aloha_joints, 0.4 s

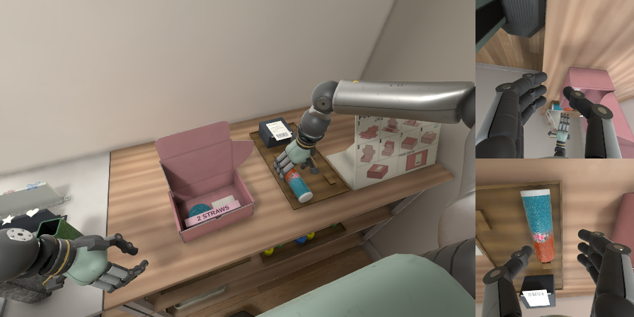R joints 96 63 -113 102 -66 -4 38, 515 -375 974, 11 3 -99, -1 100 3, 75, tips 0 -47 145, 23 45 147, 0 46 147, -23 46 147. L joints 86 71 -101 137 -52 -1 -22, 363 152 1029, 5 -50 -86, 100 10 0, 26, tips 0 23 145, 23 -21 147, 0 -21 146, -23 -21 147. Torso joints 848. Base. Head -20 48. Camera 127 -27 1573, 63 -23 -75, -34 -94 0
[1.498, 1.236, -1.757, 2.398, -0.912, -0.019, -0.381, 0.21, 0.000, 0.023, 0.145, 0.023, -0.021, 0.147, 0.000, -0.021, 0.146, -0.023, -0.021, 0.147, 1.683, 1.097, -1.979, 1.788, -1.153, -0.064, 0.666, 0.60, 0.000, -0.047, 0.145, 0.023, 0.045, 0.147, 0.000, 0.046, 0.147, -0.023, 0.046, 0.147, 0.848, 0.000, 0.000, 0.000, -0.348, 0.839]

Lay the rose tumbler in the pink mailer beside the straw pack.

[1.498, 1.239, -1.757, 2.401, -0.911, -0.021, -0.382, 0.21, 0.000, 0.023, 0.145, 0.023, -0.021, 0.147, 0.000, -0.021, 0.146, -0.023, -0.021, 0.147, 1.667, 1.049, -1.993, 1.619, -1.213, 0.044, 0.568, 0.60, 0.000, -0.047, 0.145, 0.023, 0.046, 0.147, 0.000, 0.046, 0.147, -0.023, 0.046, 0.147, 0.848, 0.000, 0.000, 0.000, -0.348, 0.840]
